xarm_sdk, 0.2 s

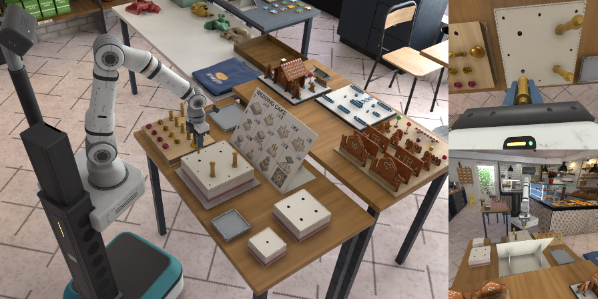R 353 -250 191, 0 -1 -100, -39 -92 1, 23. Base. Camera -712 -1073 1330, 63 41 -66, 55 -84 1
arm.set_servo_cartesian([353.0, -249.9, 191.0, 179.4, -0.4, -22.9])
arm.set_gripper_position(176)
base.move(0.0, 0.0, 0.0)

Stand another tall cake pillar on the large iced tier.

arm.set_servo_cartesian([352.9, -249.9, 175.9, 179.4, -0.3, -22.9])
arm.set_gripper_position(0)
